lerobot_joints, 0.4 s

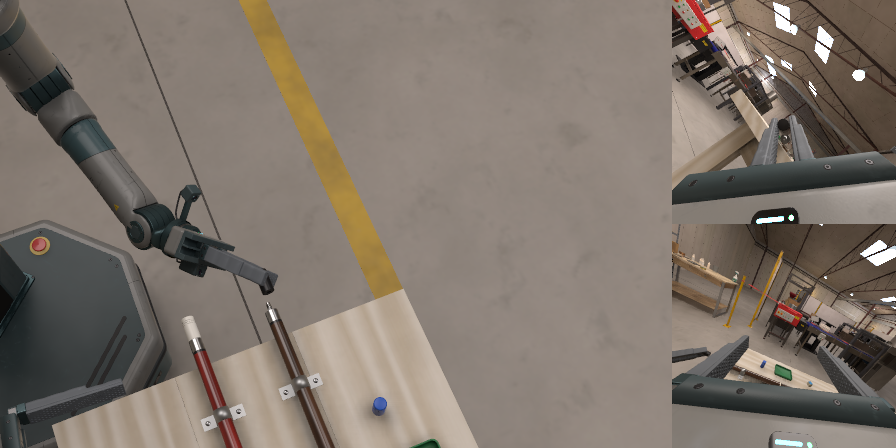R joints 35 79 -49 140 -7 -16 -118, 548 -215 314, 74 67 -7, 65 -68 33, 128. L joints -10 13 -27 99 -136 -32 27, 562 131 27, 93 -15 32, -36 -35 86, 20. Torso joints 765. Camera 845 -339 1444, -14 39 -91, 92 38 2
{"right_j1.pos": 34.6, "right_j2.pos": 78.5, "right_j3.pos": -49.0, "right_j4.pos": 139.9, "right_j5.pos": -7.2, "right_j6.pos": -15.8, "right_j7.pos": -118.3, "right_grip.pos": 100, "left_j1.pos": -10.0, "left_j2.pos": 13.4, "left_j3.pos": -27.2, "left_j4.pos": 99.0, "left_j5.pos": -135.7, "left_j6.pos": -31.7, "left_j7.pos": 26.7, "left_grip.pos": 16, "t1.pos": 765.3}

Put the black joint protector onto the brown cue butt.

{"right_j1.pos": 34.6, "right_j2.pos": 78.5, "right_j3.pos": -49.0, "right_j4.pos": 139.9, "right_j5.pos": -7.2, "right_j6.pos": -15.8, "right_j7.pos": -118.3, "right_grip.pos": 100, "left_j1.pos": -9.4, "left_j2.pos": 12.7, "left_j3.pos": -28.3, "left_j4.pos": 97.2, "left_j5.pos": -136.3, "left_j6.pos": -33.0, "left_j7.pos": 26.8, "left_grip.pos": 0, "t1.pos": 765.3}
